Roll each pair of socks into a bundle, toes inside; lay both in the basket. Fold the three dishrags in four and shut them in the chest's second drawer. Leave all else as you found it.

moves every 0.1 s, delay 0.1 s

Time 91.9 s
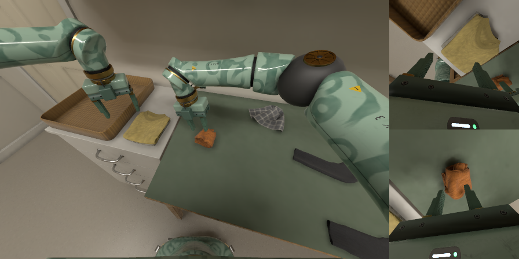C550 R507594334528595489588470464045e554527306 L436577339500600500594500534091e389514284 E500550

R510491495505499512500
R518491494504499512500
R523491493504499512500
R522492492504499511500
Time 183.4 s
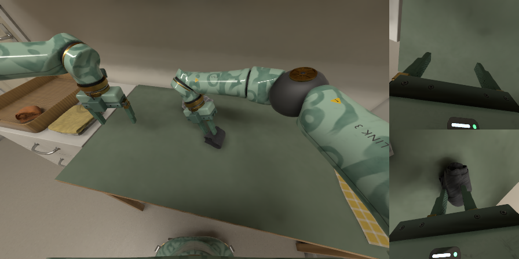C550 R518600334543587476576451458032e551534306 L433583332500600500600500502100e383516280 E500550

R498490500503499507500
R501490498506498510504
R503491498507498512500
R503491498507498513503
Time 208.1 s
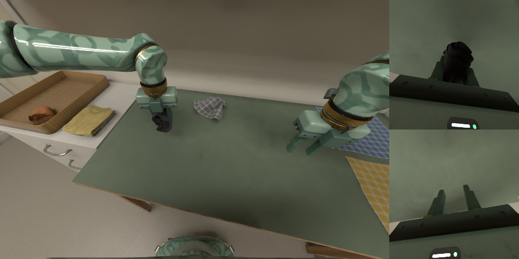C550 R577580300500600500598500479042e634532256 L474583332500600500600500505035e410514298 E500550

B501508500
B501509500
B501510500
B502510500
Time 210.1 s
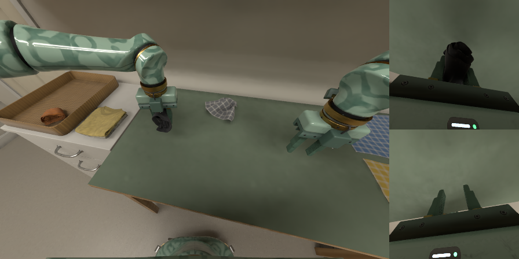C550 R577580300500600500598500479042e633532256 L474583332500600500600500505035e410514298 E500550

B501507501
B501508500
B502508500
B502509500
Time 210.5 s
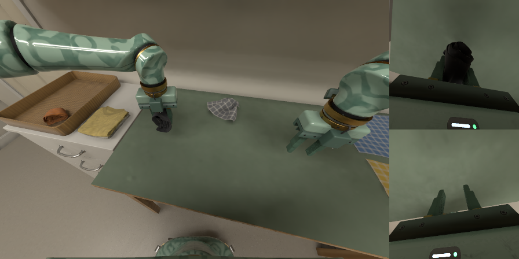C550 R577580300500600500598500479042e634532256 L474583332500600500600500505035e410514298 E500550

B501510501
B501511500
B501511500
B502511500
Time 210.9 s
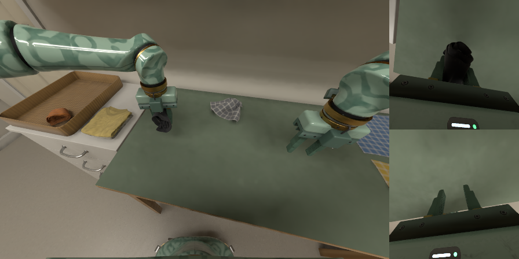C550 R577580300500600500598500479042e634532256 L474583332500600500600500505035e410514298 E500550

B502510500
B502509500
B501508500
B501507501
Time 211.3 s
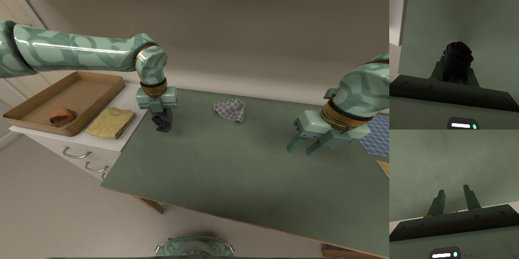C550 R577580300500600500598500479042e634532256 L474583332500600500600500505035e411514298 E500550

B501506500
B500505500
B500504500
hold
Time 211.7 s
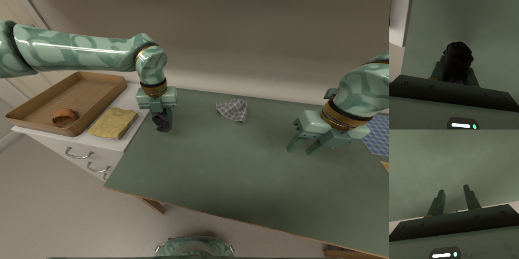C550 R577580300500600500598500479042e634532256 L474583332500600500600500505035e410514298 E500550

hold
B500501500
B501503500
B501505500
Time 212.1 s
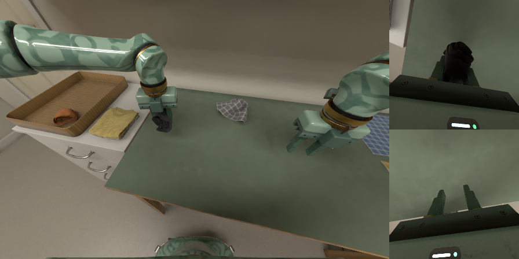C550 R577580300500600500598500479042e634532256 L474583332500600500600500505035e410514298 E500550

B501506500
B501507500
B501508500
B501509500
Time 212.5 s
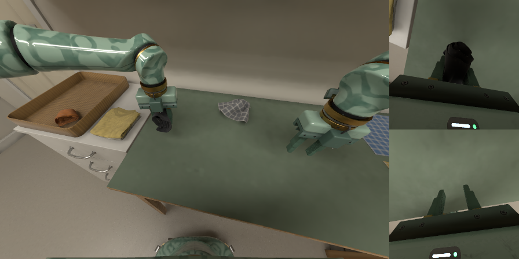C550 R577580300500600500598500479042e634532256 L474583332500600500600500505035e410514298 E500550

B501510500
B501510500
B502510501
B502511501
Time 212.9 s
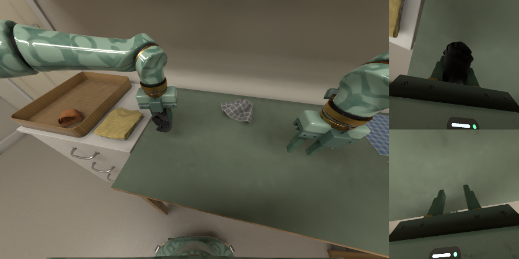C550 R577580300500600500598500479042e634532256 L474583332500600500600500505035e410514298 E500550

B502511500
B501510500
B501509500
B501509500
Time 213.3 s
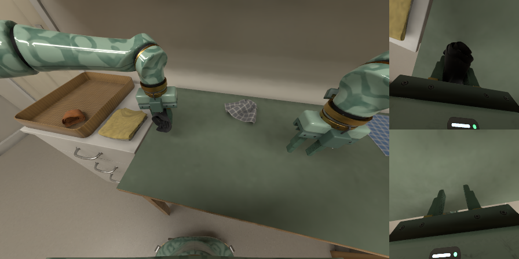C550 R577580300500600500598500479042e634532256 L474583332500600500600500505035e411514298 E500550

B501508500
B501506500
B501505500
B501504500
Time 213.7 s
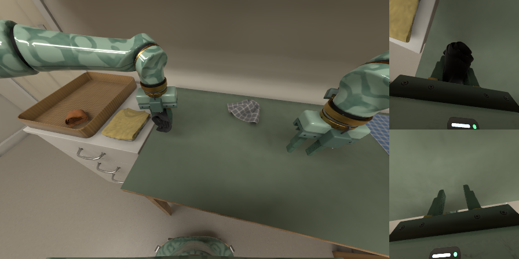C550 R577580300500600500598500479042e634532256 L474583332500600500600500505035e411514298 E500550

hold
hold
B500501500
B500503500
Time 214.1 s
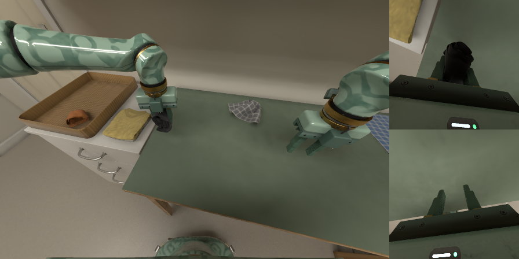C550 R577580300500600500598500479042e634532256 L474583332500600500600500505035e411514298 E500550

B500504500
B501506500
B501507500
B501508500
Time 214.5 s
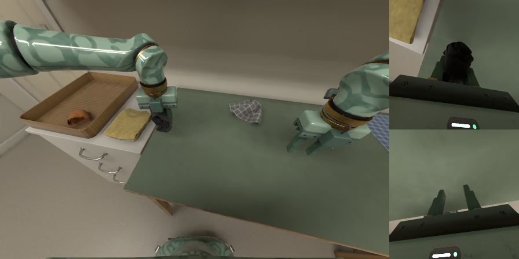C550 R577580300500600500598500479042e634532257 L474583332500600500600500505035e410514298 E500550

B501508501
B502510501
B502510500
B501511500
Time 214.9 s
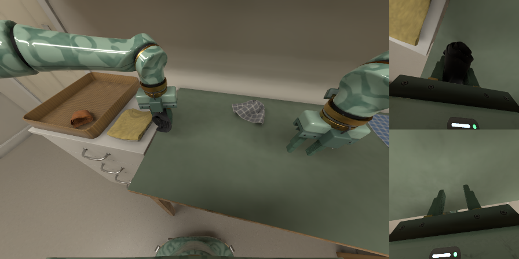C550 R577580300500600500598500479042e634532257 L474583332500600500600500505035e410514298 E500550

B501511500
B501510500
B502510500
B502509500
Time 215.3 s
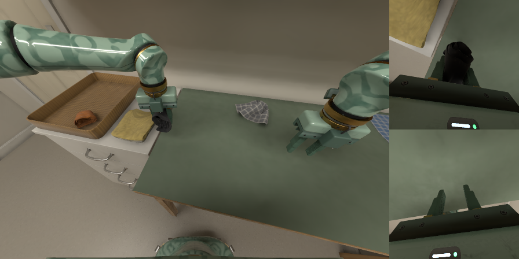C550 R577580300500600500598500479042e634532257 L474583332500600500600500505035e411514298 E500550

B501508500
B501507501
B501507501
B501505500
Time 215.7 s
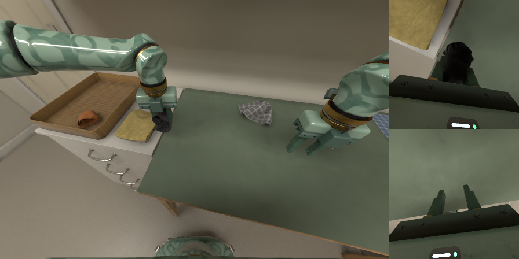C550 R577580300500600500598500479042e634532257 L474583332500600500600500505035e410514298 E500550

B500503500
hold
B500501500
B500502500
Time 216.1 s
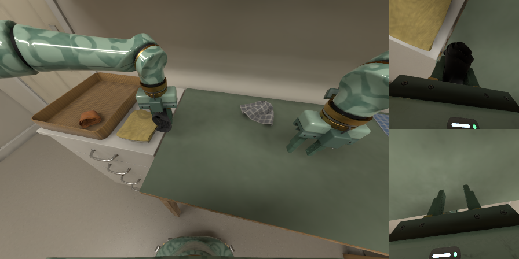C550 R577580300500600500598500479042e634532256 L474583332500600500600500505035e410514298 E500550

B501503500
B501504500
B501506500
B501507500
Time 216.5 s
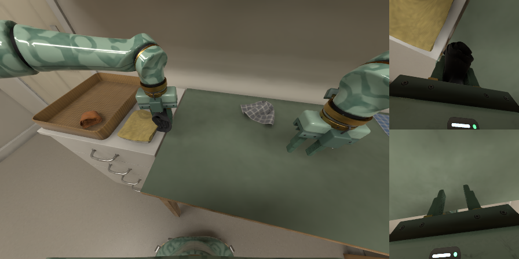C550 R577580300500600500598500479042e634532256 L474583332500600500600500505035e410514298 E500550

B501508500
B501509500
B501510500
B502510500
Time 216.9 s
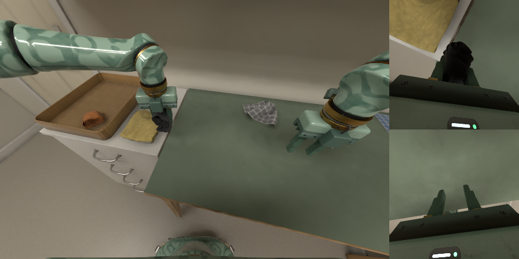C550 R577580300500600500598500479042e634532256 L474583332500600500600500505035e410514298 E500550

B502510500
B501511500
B501511501
B501510501
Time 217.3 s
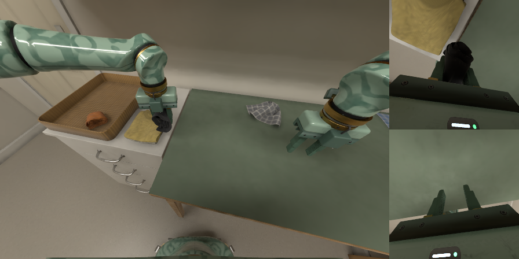C550 R577580300500600500598500479042e634532256 L474583332500600500600500505035e410514298 E500550

B502509500
B502509500
B501508500
B500507500
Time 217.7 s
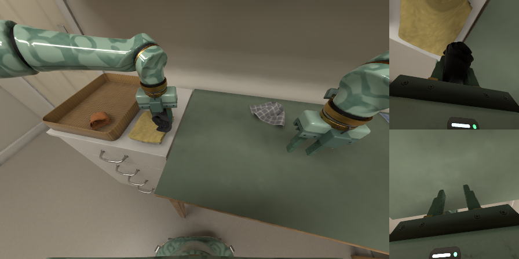C550 R577580300500600500598500479042e634532256 L474583332500600500600500505035e410514298 E500550

B501505500
B501504500
hold
hold
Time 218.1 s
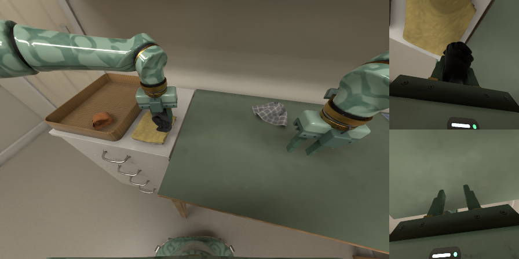C550 R577580300500600500598500479042e634532256 L474583332500600500600500505035e410514298 E500550

B500501500
B500503500
B501504500
B501505500
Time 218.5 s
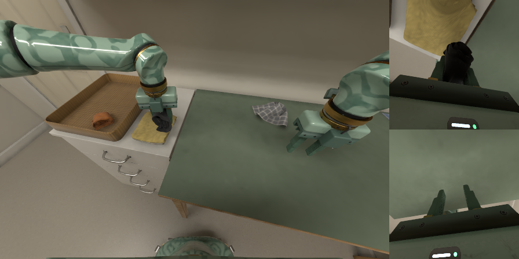C550 R577580300500600500598500479042e634532256 L474583332500600500600500505035e410514298 E500550

B501506500
B501508500
B501509500
B501510501
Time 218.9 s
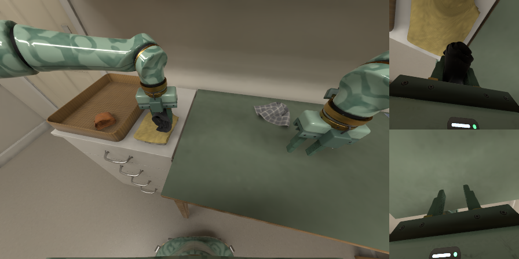C550 R577580300500600500598500479042e634532257 L474583332500600500600500505035e410514298 E500550

B501510501
B502510500
B502510500
B502511500
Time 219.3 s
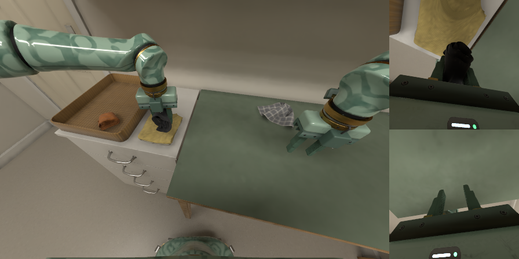C550 R577580300500600500598500479042e634532257 L474583332500600500600500505035e410514298 E500550

B501510500
B501510500
B501508500
B501508500
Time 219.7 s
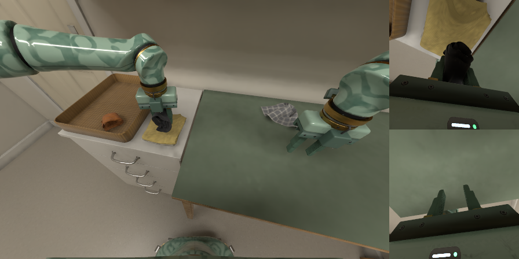C550 R577580300500600500598500479042e634532256 L474583332500600500600500505035e411514298 E500550

B501506500
B501505500
B501504500
hold
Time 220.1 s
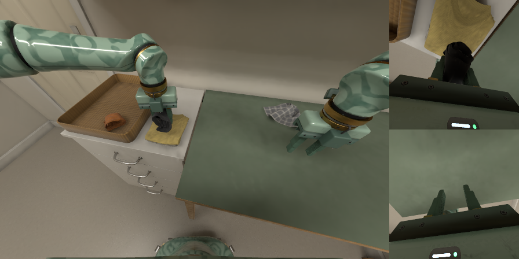C550 R577580300500600500598500479042e634532256 L474583332500600500600500505035e411514298 E500550

hold
B500501501
B500503500
B500504500
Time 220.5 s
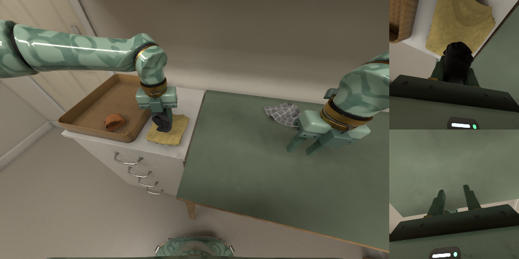C550 R577580300500600500598500479042e634532256 L474583332500600500600500505035e410514298 E500550

B501505500
B501507501
B501508500
B501509500
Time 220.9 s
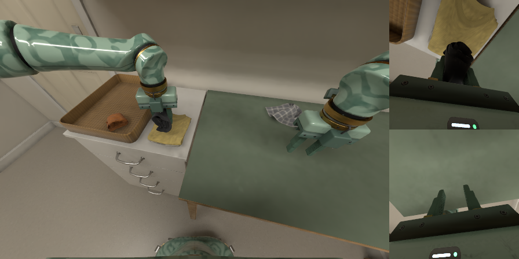C550 R577580300500600500598500479042e633532256 L474583332500600500600500505035e410514298 E500550

B502510500
B502510500
B501510500
B501510500
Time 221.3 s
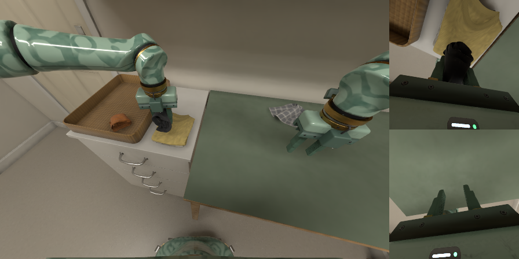C550 R577580300500600500598500479042e634532256 L474583332500600500600500505035e410514298 E500550

B501511500
B502510501
B502510501
B501509500
